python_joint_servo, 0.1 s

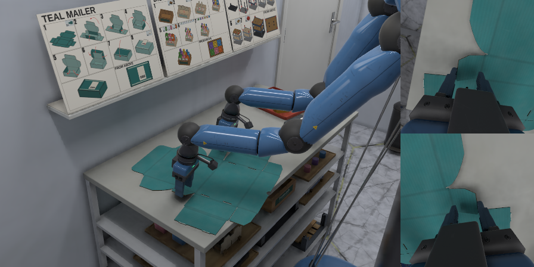R joints -10 19 75 0 -85 20, 572 -128 45, 15 3 -99, -18 -98 -6, 48. L joints -1 29 59 4 -80 -10, 631 193 46, 13 -8 -99, -18 -98 5, 49. Torso joints 769. Base. Camera 259 1201 840, 26 -84 -48, -95 -30 0
right.servo_j([-0.173, 0.324, 1.308, 0.005, -1.486, 0.354])
right.gripper.move(0.048)
left.servo_j([-0.010, 0.506, 1.027, 0.076, -1.403, -0.173])
left.gripper.move(0.049)
torso.move(0.769)
base.move(0.000, 0.000, 0.000)

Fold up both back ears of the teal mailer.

right.servo_j([-0.203, 0.368, 1.312, 0.027, -1.563, 0.385])
right.gripper.move(0.046)
left.servo_j([-0.049, 0.518, 1.076, 0.079, -1.503, -0.123])
left.gripper.move(0.046)
